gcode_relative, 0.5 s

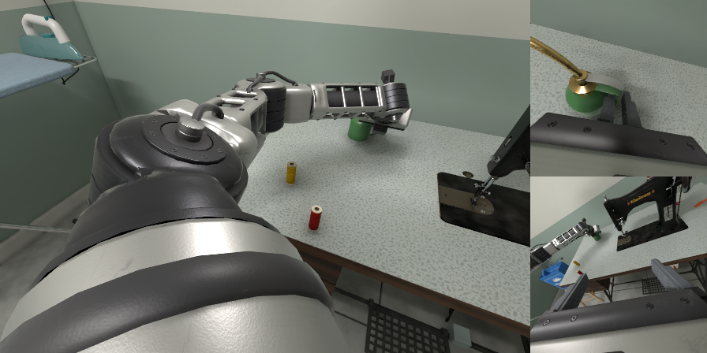R 391 -82 238, 46 80 -38, 79 -57 -24, 110. L 601 575 52, 53 54 -66, 71 -71 -1, 13. Camera 69 79 420, 26 71 -66, 94 -35 0

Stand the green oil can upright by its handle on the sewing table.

T2 G91 G1 X1.0 Y0.2 Z-1.2 A0.0 B0.0 C0.0 S0.0
